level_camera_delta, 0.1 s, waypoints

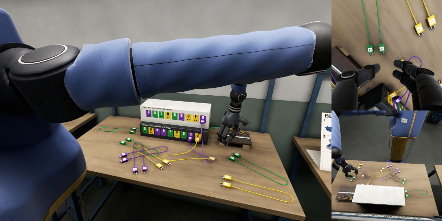R 333 541 879, -6 100 7, -84 -2 -54, 33, tips 0 -28 177, 15 27 178, -15 27 178. Base. Camera 667, -1 38 92, 100 2 0

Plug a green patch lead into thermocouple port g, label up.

R536556486495484498501t500500500i500501500m500501500 B500500500
